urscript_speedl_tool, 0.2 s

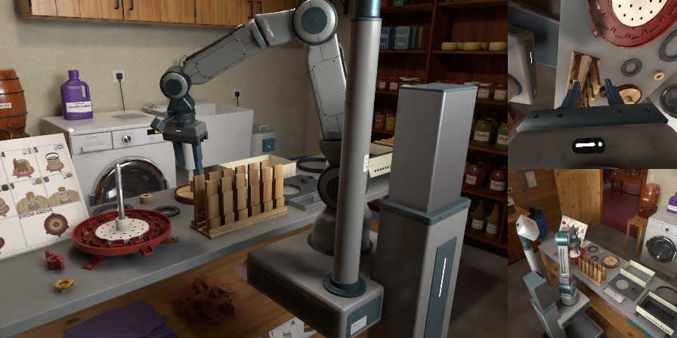R -168 299 1053, 8 98 19, -89 -1 46, 45. Base. Camera 1265, 0 28 96, 100 -1 0

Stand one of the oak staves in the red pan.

speedl(in_tool([-0.148, 0.027, -0.012, 0.14, 0.62, 1.19]), a=5)
rq_move(150)
set_base([0.000, 0.000, 0.00])
